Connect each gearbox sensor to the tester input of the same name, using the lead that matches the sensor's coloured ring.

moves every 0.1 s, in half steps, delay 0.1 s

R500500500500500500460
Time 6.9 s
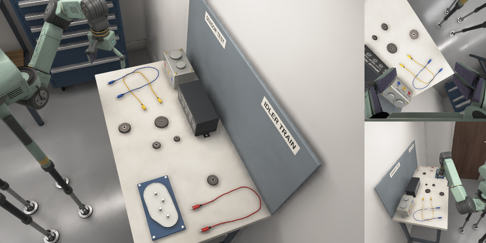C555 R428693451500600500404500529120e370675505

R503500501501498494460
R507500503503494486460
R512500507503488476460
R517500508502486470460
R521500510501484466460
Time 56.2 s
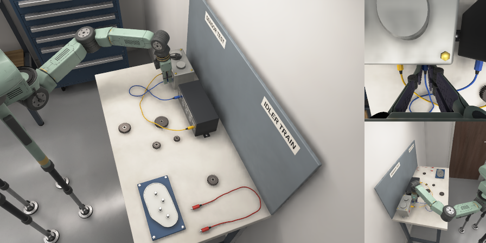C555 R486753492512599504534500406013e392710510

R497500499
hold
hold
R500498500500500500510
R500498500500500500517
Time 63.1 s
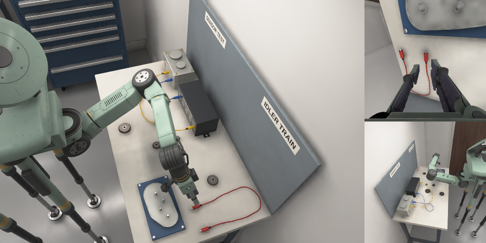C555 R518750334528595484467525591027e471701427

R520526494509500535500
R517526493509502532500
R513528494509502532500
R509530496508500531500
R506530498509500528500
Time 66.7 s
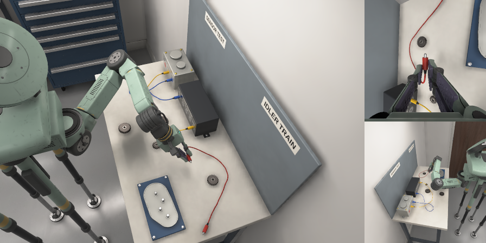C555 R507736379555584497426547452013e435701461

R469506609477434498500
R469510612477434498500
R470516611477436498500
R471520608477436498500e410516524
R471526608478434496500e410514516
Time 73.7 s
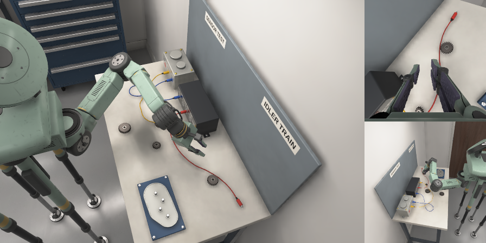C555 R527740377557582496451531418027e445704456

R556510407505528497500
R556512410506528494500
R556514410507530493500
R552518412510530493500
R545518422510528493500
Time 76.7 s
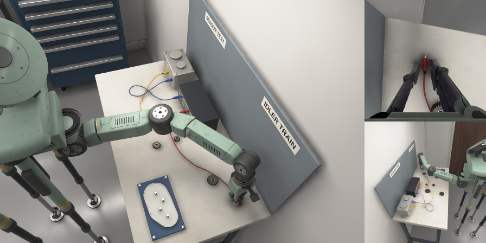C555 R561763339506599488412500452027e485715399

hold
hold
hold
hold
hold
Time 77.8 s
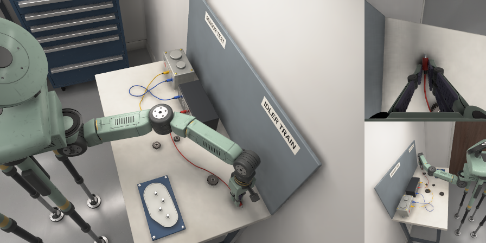C555 R561761339506599488413499452013e485714398

R487416516500494493500
R470406534499486488500
R458406549500480486500
R449410558501480483500
R443420562499480484500e452456590
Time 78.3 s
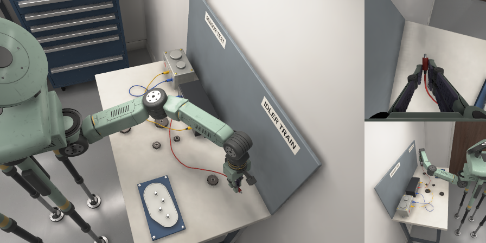C555 R553738348519598490419510442013e477701414

R441422566500480486500e445460587
R437428568500480486500
R433432569501480487500e442474575
R430438568499480488500e448494570
R430442568499482488500e443492566
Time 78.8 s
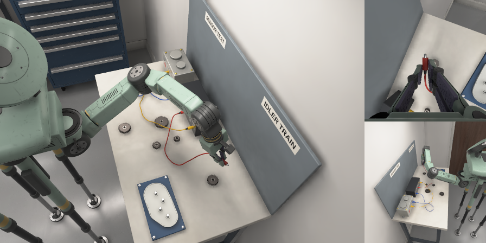C555 R536719365534594494433520428013e463694435

R428444572499480488500e431482565
R425448571499480488500e427482560
R423452575501480490500
R422458578501480490500
R423462580501480490500
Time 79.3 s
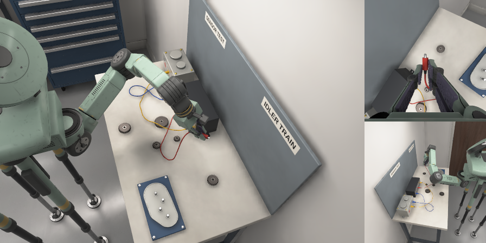C555 R517706384546589501450527418013e443690451

R423466580502480492500
R424472584501480494500e406498543
R426478588501480494500e404502540
R429484593504480495500
R431488594505480497500
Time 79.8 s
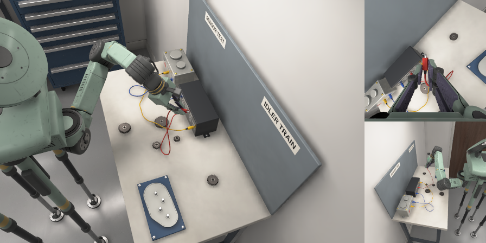C555 R497699406552585511467531411013e418690463

R434494599506478498500
R439498603506478498500e398512517
R444504604506478501500e382500506
R447510605507478503500e393504501
R449516608507478503500e407518502
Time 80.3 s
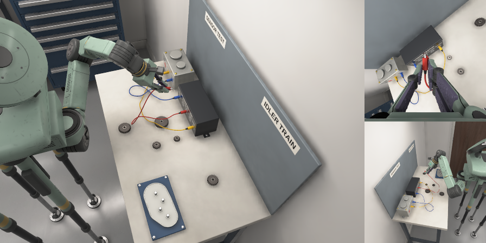C555 R481700432549584525485537408013e391694467

R454522608507478503500e406512493
R458528607506478501500e416514489
R463532604506478501500e433524494
R467542606503478501500
R472546603503478501500
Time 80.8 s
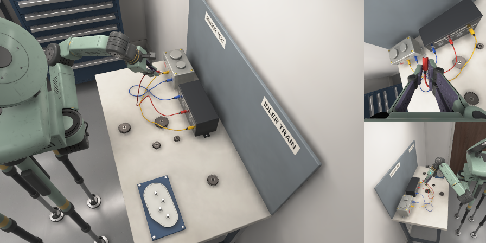C555 R471708460542583537502540408013e372701466

R477552599502480499500
R480560597502480499500
R482568596502480496500
R486570591501480494500
R490572586501482494500
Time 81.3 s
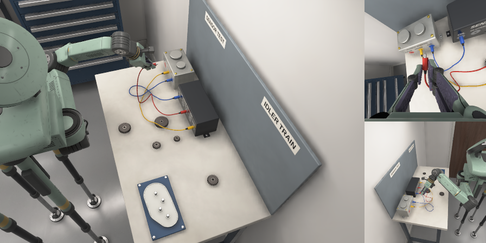C555 R465724486536582545520540411013e362713466

R493576584499482496500
R494580585498482494500
R497580582500482493500
R499572570500486493500
R500558555501488494500
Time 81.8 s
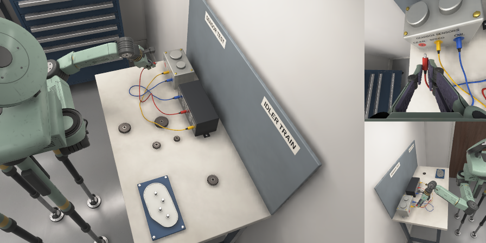C555 R464744507533581549535538414013e360726467

R500542540499492496500
R502528528501494497500
R501514516
hold
hold
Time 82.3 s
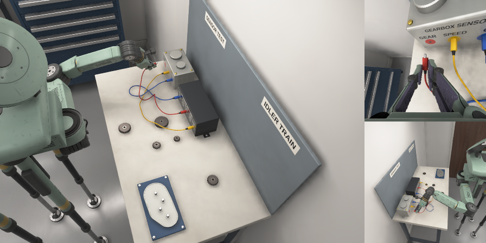C555 R464751514532580551540538416013e360730467

hold
R504502499492500503500
R508506502483500507500
R513508506476502511500
R514508507473502513500
R516508506470502513500
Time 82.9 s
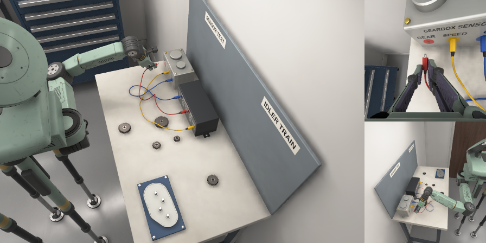C555 R466752514528587540537529412013e367727470

R517506508470502513500
R517506508470502513500
R517504508470502513500
R516502509473502513500
R517500511476502511500
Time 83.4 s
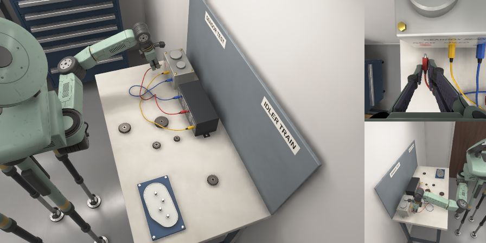C555 R470753516517598513533507406013e383722473

R517500508
R519500507497500502500
R519500507500500500500
R519500507
R519500507
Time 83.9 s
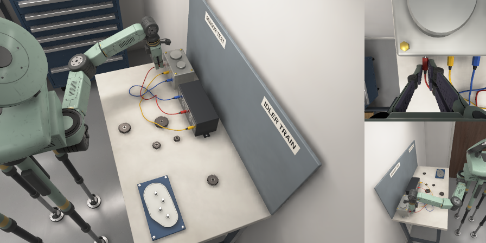C555 R474753518513599504533500405013e392721474

R519500507
R519500507
R518500505
hold
R516500506
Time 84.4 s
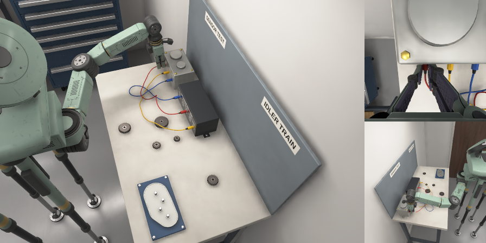C555 R476753519511599503533500405013e395720474

R511500505
R506500501
R500500500
R499500498
hold
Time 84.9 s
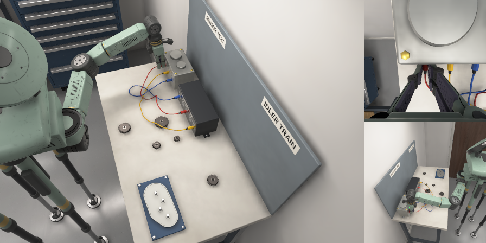C555 R476753519513599504533500405013e393720474

hold
R500500500500500500510
R500500500500500500517
hold
R500500500
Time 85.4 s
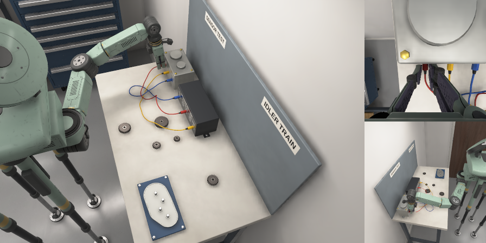C555 R476753519513599505533500406023e393720474

hold
R500496500
R494476499
R491454497504500499500
R486446493516500494500e460458491
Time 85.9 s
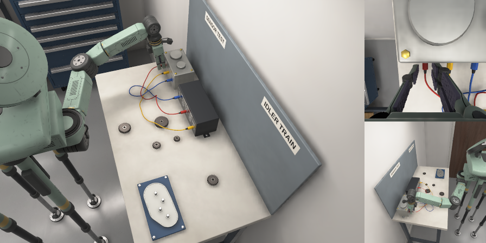C555 R475750519513599505533501406030e392718474

R483452489527498490530
R481454489533498488500
R482458491534498490500
R481458489534498490500
R474462486534498490500
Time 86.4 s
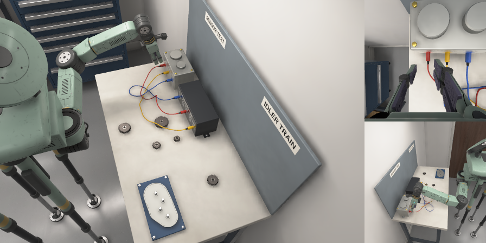C555 R471738516521593531535522409048e376711470

R463460481534498490500
R452462479531498492500
R444476477518498498500
R441492479507498503500
R451504484
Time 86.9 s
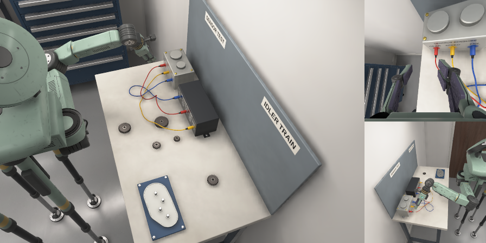C555 R459729511526581553539541418060e358710464

R466508489498500504500
R484506494
hold
hold
hold
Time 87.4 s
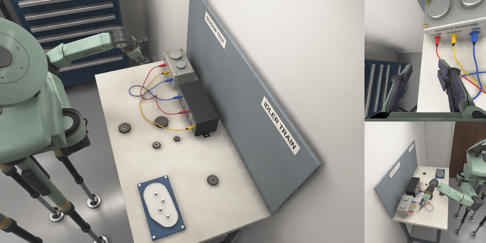C555 R453730509524582552538542417060e355710462

hold
hold
hold
hold
hold
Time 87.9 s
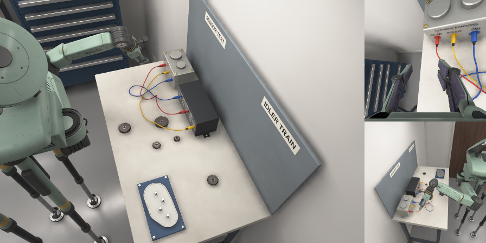C555 R453730509524582552538541417060e355710462

hold
hold
hold
hold
hold
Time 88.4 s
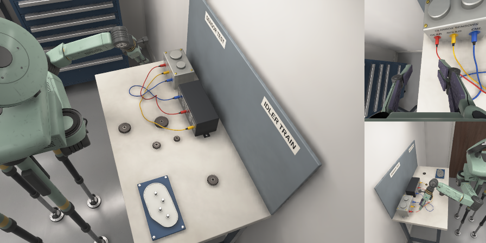C555 R453730509524582552538541417060e355710462

done
